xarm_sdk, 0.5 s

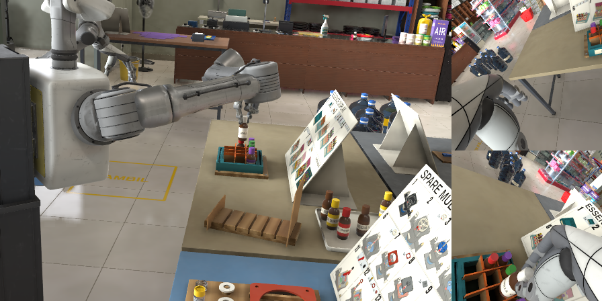R 720 60 183, -1 -1 -100, 100 8 -1, 7, tips 16 34 134, 17 66 135, 7 48 68, -11 47 60. L 454 500 247, 0 0 -100, -100 0 0, 104, tips 9 10 133, 25 -112 135, 7 -113 135, -11 -113 131. Base. Camera -430 -1271 655, 60 74 -32, 79 -61 7
right.set_servo_cartesian([719.8, 59.6, 182.5, -179.2, 0.3, 94.8])
right.set_gripper_position(55)
right.move_thumb(15.8, 34.2, 134.2)
right.move_index(16.7, 65.7, 135.4)
right.move_middle(6.9, 48.5, 67.9)
right.move_ring(-10.6, 46.6, 60.4)
left.set_servo_cartesian([453.6, 500.1, 246.6, 179.8, 0.0, -90.0])
left.set_gripper_position(850)
left.move_thumb(8.8, 9.9, 133.1)
left.move_index(24.9, -112.5, 134.8)
left.move_middle(6.5, -112.6, 135.3)
left.move_ring(-11.3, -113.2, 131.3)
base.move(0.0, 0.0, 0.0)

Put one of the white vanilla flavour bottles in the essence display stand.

right.set_servo_cartesian([742.4, 90.6, 150.4, -179.9, 0.0, 94.9])
right.set_gripper_position(0)
right.move_thumb(15.9, 49.1, 129.8)
right.move_index(18.6, 52.4, 131.1)
right.move_middle(6.9, 48.0, 68.3)
right.move_ring(-10.6, 45.9, 60.7)
left.set_servo_cartesian([453.3, 499.8, 246.6, 179.9, -0.1, -90.0])
base.move(0.0, -0.1, 0.0)
